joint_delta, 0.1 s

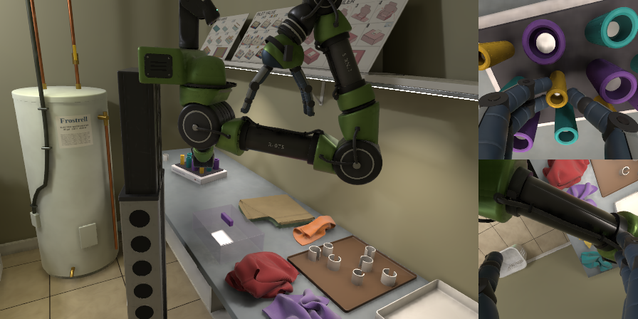R joints 29 79 128 20 115 -14, 233 -342 1480, 0 0 -100, 100 0 0, 126, tips 0 -75 146, 12 74 147, -12 74 147. L joints 84 29 81 -18 -74 -154, 112 831 963, 0 0 -100, -36 93 0, 15, tips 0 17 146, 12 -15 146, -12 -15 147. Torso joints 674. Base. Camera 37 -1031 1590, 15 94 -32, 99 -15 5

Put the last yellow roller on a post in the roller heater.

L500501506501493497499t500501500i500499500m500499500 B500500500
